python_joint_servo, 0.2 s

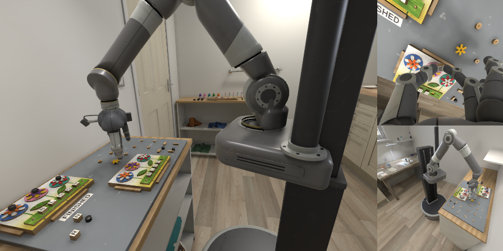R joints -21 28 8 108 -22 50 62, 528 235 101, 3 -3 -100, 76 -65 4, 12, tips 0 -18 176, 30 106 170, 0 17 178, -30 114 166. Torso joints 726. Base. Camera -38 593 401, 52 -79 -32, -84 -54 -5
arm.servo_j([-0.374, 0.496, 0.135, 1.885, -0.381, 0.878, 1.073])
arm.gripper.move(0.012)
arm.move_thumb(0.000, -0.018, 0.176)
arm.move_index(0.030, 0.106, 0.170)
arm.move_middle(0.000, 0.017, 0.178)
arm.move_ring(-0.030, 0.114, 0.166)
torso.move(0.726)
base.move(0.000, 0.000, 0.000)

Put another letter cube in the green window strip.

arm.servo_j([-0.258, 0.404, 0.224, 2.049, -0.390, 0.796, 0.734])
arm.gripper.move(0.000)
arm.move_thumb(0.000, -0.015, 0.175)
arm.move_middle(0.000, 0.012, 0.176)
arm.move_ring(-0.030, 0.115, 0.166)
